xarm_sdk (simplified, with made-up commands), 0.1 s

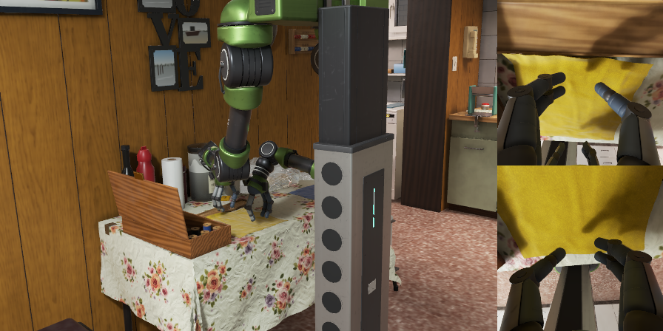R 350 -136 51, 0 1 -100, -11 -99 -1, 43, tips 0 -31 146, 12 29 147, -12 29 147. L 531 -154 50, -1 1 -100, -10 -99 -1, 43, tips 0 31 145, 12 -29 146, -12 -30 147. Base. Camera -792 1241 647, 64 -74 -22, -76 -65 -3
right.set_servo_cartesian([350.0, -136.3, 50.9, -179.6, 0.0, -6.1])
right.set_gripper_position(287)
right.move_thumb(0.0, -30.6, 145.6)
right.move_index(11.5, 29.3, 147.1)
right.move_middle(-11.5, 29.0, 147.0)
left.set_servo_cartesian([530.8, -154.4, 50.3, -179.7, 0.4, -5.9])
left.set_gripper_position(292)
left.move_thumb(0.0, 30.8, 145.3)
left.move_index(11.5, -29.5, 146.4)
left.move_middle(-11.5, -29.5, 146.8)
base.move(0.0, 0.0, 0.0)

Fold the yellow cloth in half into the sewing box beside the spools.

right.set_servo_cartesian([350.5, -135.7, 36.2, -180.0, 0.2, -6.1])
right.set_gripper_position(294)
right.move_thumb(0.0, -31.1, 145.6)
right.move_index(11.5, 30.0, 147.0)
right.move_middle(-11.5, 29.6, 146.9)
left.set_servo_cartesian([531.4, -153.8, 36.4, -179.8, 0.0, -6.4])
left.set_gripper_position(299)
left.move_thumb(0.0, 31.3, 145.2)
left.move_index(11.5, -30.1, 146.3)
left.move_middle(-11.5, -30.3, 146.7)
